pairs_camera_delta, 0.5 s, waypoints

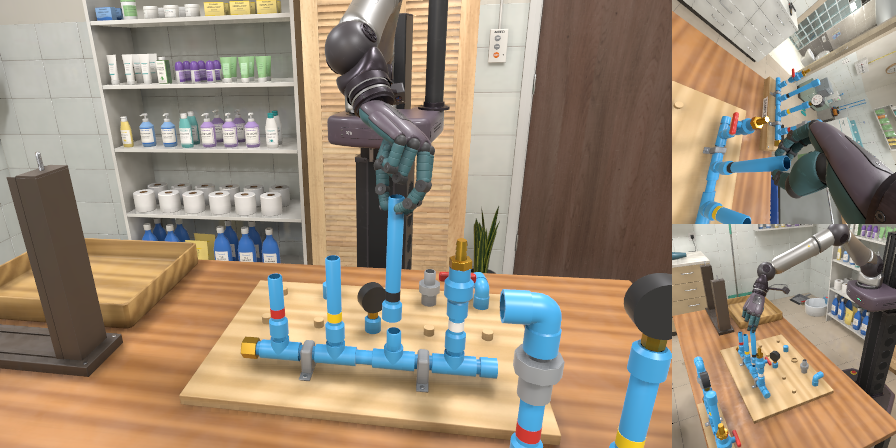R 82 -29 655, -18 98 9, 77 19 -61, 14, tips 15 32 124, 24 62 125, 6 59 125, -10 43 56, -22 42 51. Base. Camera 1243, -3 -94 -35

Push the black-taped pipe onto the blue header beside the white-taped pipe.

position x=+3 y=+4 z=-5 rotation rx=-0.4 ry=-0.1 rz=-0.1 grip=-14 thumb thumb_x=+1 thumb_y=+8 thumb_z=-2 index index_x=-1 index_y=-6 index_z=-1 middle middle_x=+0 middle_y=-3 middle_z=-1 ring ring_x=+0 ring_y=+0 ring_z=+0 little little_x=+1 little_y=-1 little_z=+1 | base forward=+0 left=+0 turn_left=+0.0
